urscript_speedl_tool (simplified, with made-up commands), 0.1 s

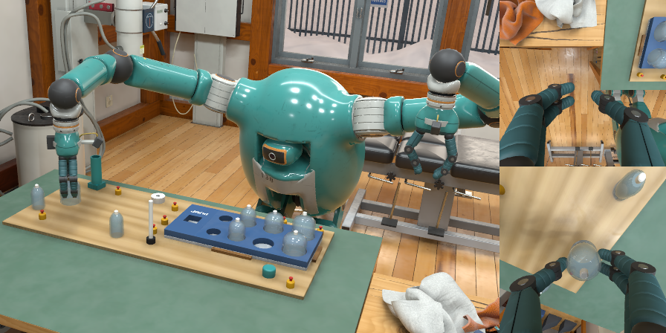R -410 582 1289, 0 100 -1, 26 0 -97, 42, tips 0 -29 145, 12 30 147, -12 29 146. L 430 447 1192, 0 100 -1, -92 0 39, 24, tips 0 21 146, 12 -20 147, -12 -20 147. Base. Camera 690, 2 36 93, 100 -6 0

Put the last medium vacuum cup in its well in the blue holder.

right: speedl(in_tool([0.177, 0.087, -0.113, 0.00, 0.00, 0.00]), a=5)
right: rq_move(200)
right: set_thumb([0.000, 0.000, 0.000])
right: set_index([0.000, 0.000, 0.000])
right: set_middle([0.000, 0.000, 0.000])
left: speedl(in_tool([0.000, 0.000, 0.000, 0.00, 0.00, 0.00]), a=5)
left: rq_move(205)
left: set_thumb([0.000, 0.000, 0.000])
left: set_index([0.000, 0.000, 0.000])
left: set_middle([0.000, 0.000, 0.000])
set_base([0.000, 0.000, 0.00])
